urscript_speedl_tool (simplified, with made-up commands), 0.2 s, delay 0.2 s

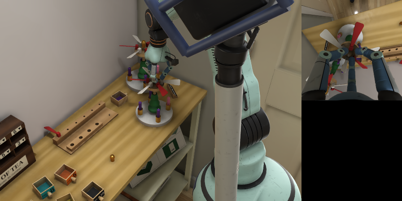R 33 815 1080, 0 100 0, -98 0 -21, 21, tips 0 -19 146, 15 9 146, -16 10 146. Base. Camera 1815, 1 65 76, 100 -1 0

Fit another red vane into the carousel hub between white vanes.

speedl(in_tool([0.001, -0.001, 0.000, 0.00, 0.00, 0.00]), a=5)
rq_move(214)
set_thumb([0.000, 0.000, 0.000])
set_index([0.006, 0.001, -0.001])
set_middle([0.000, 0.000, 0.000])
set_base([0.000, 0.000, 0.00])
